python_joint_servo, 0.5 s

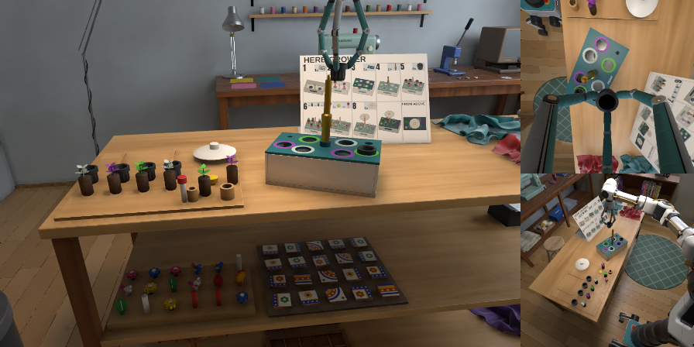R joints 75 60 -64 68 78 -98 33, 598 -593 283, 0 0 -100, 88 -47 0, 39, tips 0 -26 199, 22 13 199, -22 13 199. Torso joints 507. Base. Camera -301 -303 408, 91 -9 -41, -11 -99 -2
arm.servo_j([1.305, 1.050, -1.126, 1.189, 1.358, -1.711, 0.582])
arm.gripper.move(0.039)
arm.move_thumb(0.000, -0.026, 0.199)
arm.move_index(0.022, 0.013, 0.199)
arm.move_middle(-0.022, 0.013, 0.199)
torso.move(0.507)
base.move(0.000, 0.000, 0.000)

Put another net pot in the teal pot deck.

arm.servo_j([1.149, 1.139, -1.174, 1.216, 1.395, -1.516, 0.536])
arm.gripper.move(0.024)
arm.move_thumb(0.000, -0.020, 0.197)
arm.move_index(0.013, 0.008, 0.197)
arm.move_middle(-0.013, 0.009, 0.197)
torso.move(0.506)
